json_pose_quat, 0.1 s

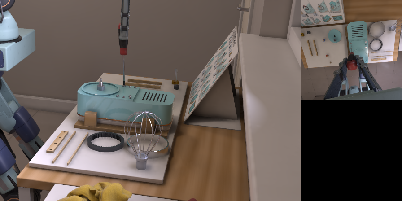R 456 -36 1025, -1 0 -100, 14 -99 0, 31. Base. Camera 685 -1514 1366, -8 93 -35, 99 11 6
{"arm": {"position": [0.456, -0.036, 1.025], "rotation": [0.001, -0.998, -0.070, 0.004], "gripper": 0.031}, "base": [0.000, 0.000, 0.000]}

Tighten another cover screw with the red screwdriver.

{"arm": {"position": [0.457, -0.036, 1.030], "rotation": [0.000, -0.979, -0.206, 0.004], "gripper": 0.022}}
